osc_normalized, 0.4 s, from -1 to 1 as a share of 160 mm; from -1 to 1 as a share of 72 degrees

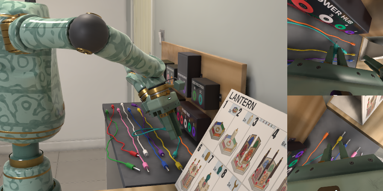R 495 -355 99, 32 -27 -91, -65 -76 0, 23. L 513 -179 69, 43 -47 -77, 1 -85 52, 13. Base. Camera 230 -1344 442, 16 96 -21, 99 -17 0

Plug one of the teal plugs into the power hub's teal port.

[0.000, 0.000, 0.000, 0.000, 0.000, 0.000, 0.58, 0.088, -0.008, 0.004, 0.000, 0.000, -0.007, 0.99, 0.000, 0.000, 0.000]
